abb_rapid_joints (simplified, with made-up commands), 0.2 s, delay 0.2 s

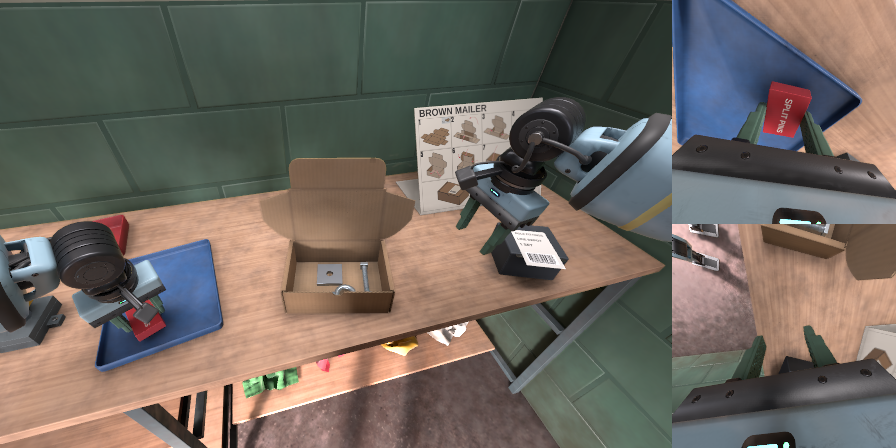R joints 104 45 -72 90 -94 94 -70, 559 -255 175, 9 11 -99, 90 41 13, 54. L joints 105 64 -100 109 70 -77 93, 478 373 37, 16 15 -98, -68 73 0, 48. Torso joints 452. Base. Head 0 40. Camera 172 1 527, 77 0 -64, 0 -100 0
T_ROB_R: MoveAbsJ [103.9,44.8,-72.5,90.5,-94.5,94.4,-70.0], v10, fine, tool0;
T_ROB_R: g_MoveTo 53.9;
T_ROB_L: MoveAbsJ [105.5,64.0,-100.5,109.4,69.7,-76.5,92.6], v10, fine, tool0;
T_ROB_L: g_MoveTo 47.6;
Set_torso [452.4];
Set_base [0.0,0.0,0.0];
Set_head [0.1,40.0];

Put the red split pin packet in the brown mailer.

T_ROB_R: MoveAbsJ [103.9,44.8,-72.5,90.5,-94.5,94.3,-70.0], v10, fine, tool0;
T_ROB_L: MoveAbsJ [110.9,56.7,-98.1,110.0,74.4,-82.0,91.1], v300, fine, tool0;
T_ROB_L: g_MoveTo 46.3;
Set_base [0.0,0.1,0.0];
Set_head [0.2,40.0];
